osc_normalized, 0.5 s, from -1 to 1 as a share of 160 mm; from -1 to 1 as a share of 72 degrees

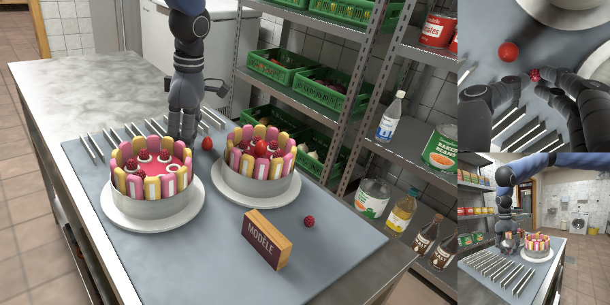R 739 65 37, -1 -1 -100, -81 -59 1, 8, tips 0 -16 176, 15 18 178, -15 12 177. Base. Camera 370 -438 434, 59 59 -55, 74 -66 9

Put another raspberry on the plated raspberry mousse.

[-0.251, -0.219, 0.571, 0.004, -0.040, -0.009, 1.00, 0.000, 0.000, 0.000, 0.000, 0.000, 0.000, 0.000, 0.000, 0.000, 0.000, 0.000, 0.000]
